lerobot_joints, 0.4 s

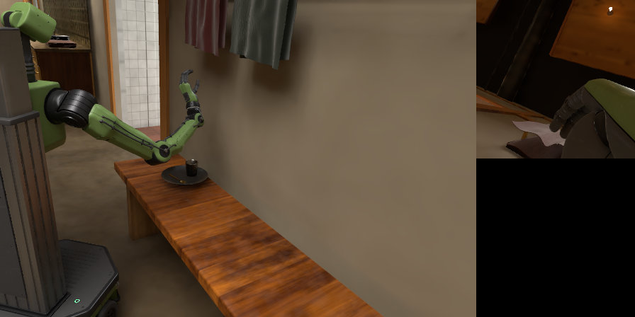R joints 38 34 69 52 -9, 656 -375 541, 80 -13 59, -38 65 66, 44, tips 15 18 124, 21 76 126, 4 77 125, -12 77 122. Torso joints 403. Camera -913 -887 796, 92 15 -37, 19 -98 7
{"j1.pos": 38.1, "j2.pos": 33.6, "j3.pos": 69.2, "j4.pos": 52.1, "j5.pos": -8.7, "grip.pos": 45, "thumb_x.pos": 15.0, "thumb_y.pos": 17.7, "thumb_z.pos": 124.4, "index_x.pos": 21.1, "index_y.pos": 76.1, "index_z.pos": 125.5, "middle_x.pos": 4.0, "middle_y.pos": 76.5, "middle_z.pos": 125.2, "ring_x.pos": -12.1, "ring_y.pos": 76.8, "ring_z.pos": 121.7, "t1.pos": 403.1}

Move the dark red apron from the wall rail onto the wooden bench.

{"j1.pos": 55.6, "j2.pos": 28.5, "j3.pos": 45.9, "j4.pos": 80.9, "j5.pos": -17.3, "grip.pos": 45, "thumb_x.pos": 14.9, "thumb_y.pos": 17.9, "thumb_z.pos": 124.4, "index_x.pos": 21.1, "index_y.pos": 75.7, "index_z.pos": 125.5, "middle_x.pos": 4.0, "middle_y.pos": 76.8, "middle_z.pos": 125.2, "ring_x.pos": -12.2, "ring_y.pos": 76.6, "ring_z.pos": 121.6, "t1.pos": 403.0}
